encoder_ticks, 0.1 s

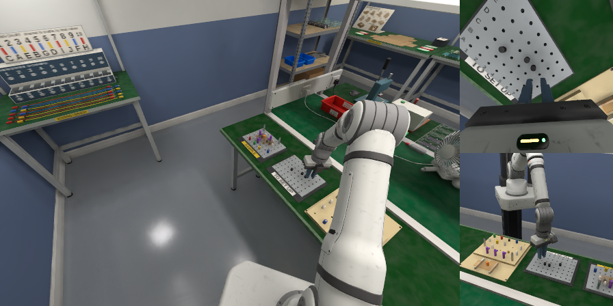R joints 2 52 90 0 38 -19, 656 -26 813, 0 0 -100, 28 -96 0, 17. Torso joints 518. Base. Camera 1 175 1551, 66 22 -72, 31 -95 0
2076,2641,3068,2046,2485,1836,17,518,0,0,2048

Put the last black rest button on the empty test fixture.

2102,2592,3175,2046,2427,1866,22,518,0,0,2048
